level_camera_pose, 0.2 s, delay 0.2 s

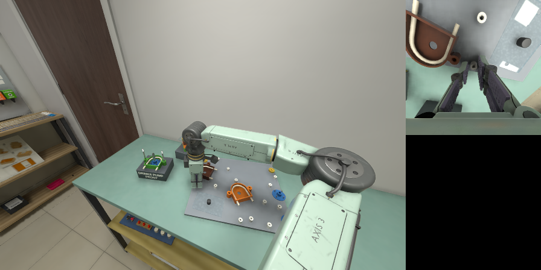R -26 479 399, 0 100 0, 4 0 -100, 19. Base. Camera 1315, 0 52 86, 100 0 0
R494620350500600500504500400019 B500500500

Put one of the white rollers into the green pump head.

R494620350500600501504501400009
